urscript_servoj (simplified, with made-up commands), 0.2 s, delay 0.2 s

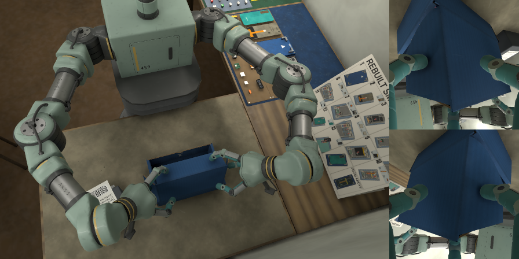R joints 104 25 -93 56 -79 118 -25, 552 -91 1028, -34 58 -74, -91 -41 9, 78, tips 0 -46 146, 40 23 147, -41 25 146. L joints 103 25 -91 56 -81 119 -25, 550 93 1028, -34 -58 -74, 91 -41 -9, 77, tips 0 46 146, 40 -23 147, -41 -25 146. Torso joints 255. Base. Camera 710 -94 1769, -38 18 -91, 29 96 7
right: servoj([1.8085, 0.4342, -1.6278, 0.9700, -1.3779, 2.0624, -0.4428])
right: rq_move(115)
right: set_thumb([0.000, -0.046, 0.146])
right: set_index([0.040, 0.023, 0.147])
right: set_middle([-0.041, 0.025, 0.146])
left: servoj([1.7942, 0.4427, -1.5894, 0.9827, -1.4139, 2.0750, -0.4314])
left: rq_move(116)
left: set_thumb([0.000, 0.046, 0.146])
left: set_index([0.040, -0.023, 0.147])
left: set_middle([-0.041, -0.025, 0.146])
set_torso([0.255])
set_base([0.000, 0.000, 0.0000])

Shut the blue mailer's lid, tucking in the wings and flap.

right: servoj([1.7945, 0.4046, -1.6055, 0.9957, -1.3644, 2.0165, -0.3698])
right: rq_move(120)
right: set_thumb([0.000, -0.047, 0.147])
right: set_index([0.040, 0.023, 0.146])
right: set_middle([-0.038, 0.021, 0.146])
left: servoj([1.7784, 0.4103, -1.5689, 0.9994, -1.4007, 2.0368, -0.3671])
left: rq_move(120)
left: set_middle([-0.039, -0.022, 0.146])
set_base([0.000, 0.000, 0.0001])
